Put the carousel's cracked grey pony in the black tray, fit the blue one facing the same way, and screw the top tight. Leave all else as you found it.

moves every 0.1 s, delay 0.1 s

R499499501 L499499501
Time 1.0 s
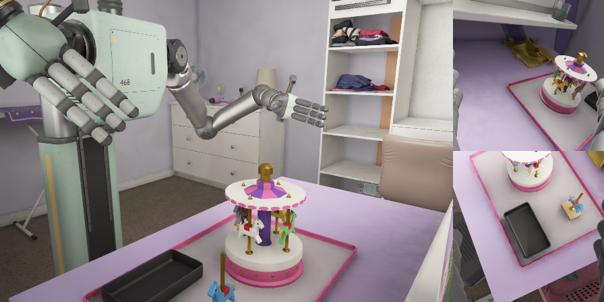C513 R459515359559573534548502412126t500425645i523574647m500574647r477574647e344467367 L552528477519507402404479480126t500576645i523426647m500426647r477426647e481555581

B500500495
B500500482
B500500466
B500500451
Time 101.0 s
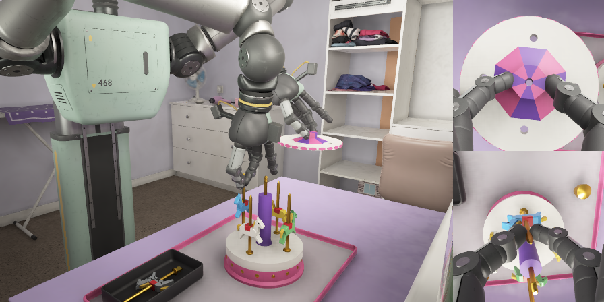C513 R510551399489597520558490581001t500490644i523583643m500509646r477584643e443459382 L549536439548582470441505420027t500524645i523411640m500479646r477423645e540442520

R498501501
R498504501
R499506500
R499504500
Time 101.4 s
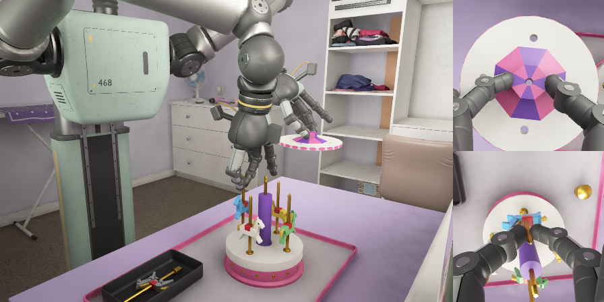C513 R510552399489597520558490581001t500490644i523583643m500509646r477584643e443460382 L549536439548582470441505420027t500524645i523411640m500479646r477423645e540442520

hold
hold
R498502501
R498505500
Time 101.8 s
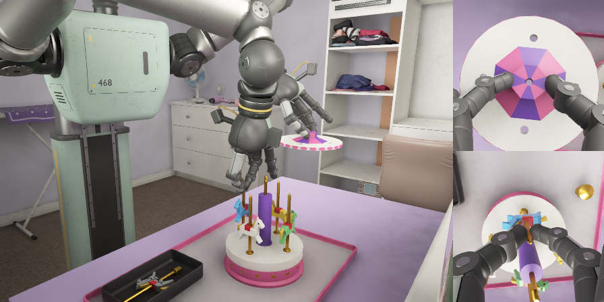C513 R510554399489597520558490581001t500490644i523583643m500509646r477584643e444461382 L549536439548582470441505420027t500524645i523411640m500479646r477423645e540442520

R498506500
R498505500
hold
R499500500
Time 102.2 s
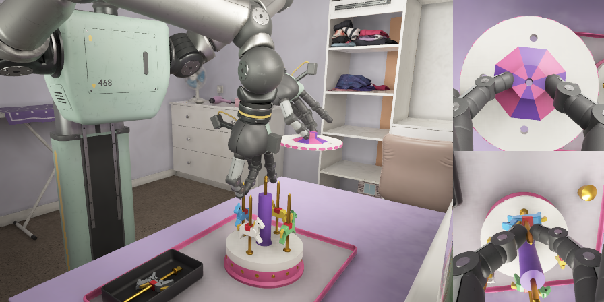C513 R510556399489597520558490581001t500490644i523583643m500509646r477584643e444462381 L549536439548582470441505420027t500524645i523411640m500479646r477423645e540442520

hold
hold
R498500500t500505498i500504497m500490495r500504498
Rt500502500i500502499m500496499r500501499
Rt500499500i500501500m500501500r500499500
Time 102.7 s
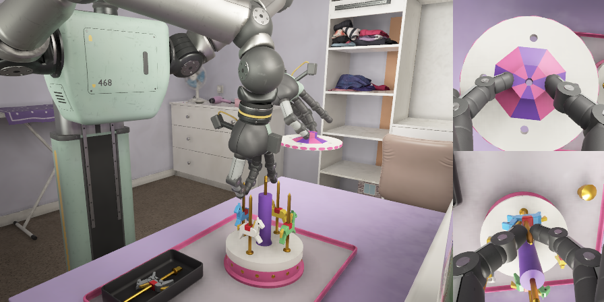C513 R510556399489597520558490581001t500490644i523583644m500509646r477585643e444462381 L549536439548582470441505420027t500524645i523411640m500479646r477423645e540442520

Rr500499501
Rt500499500r500497502
Rt500499500m500501500
Rt500496500i500503498m500503500r500503499
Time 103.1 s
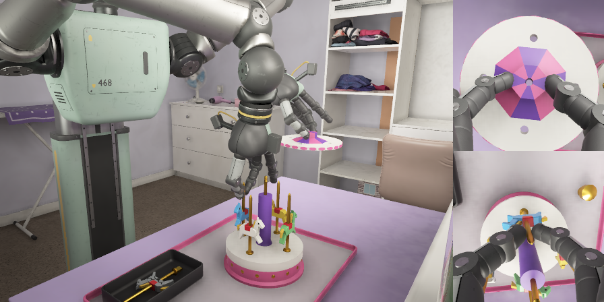C513 R510556399489597520558490581004t500489644i523584643m500511647r477584643e444462381 L549536439548582470441505420027t500524645i523411640m500479646r477423645e540442520

Rt500492500i500508495m500507500r500510494
Rt500493500i500513491m500506500r500512492
Rt500496500i500513491m500504500r500508494
Ri500509493m500501500r500510492
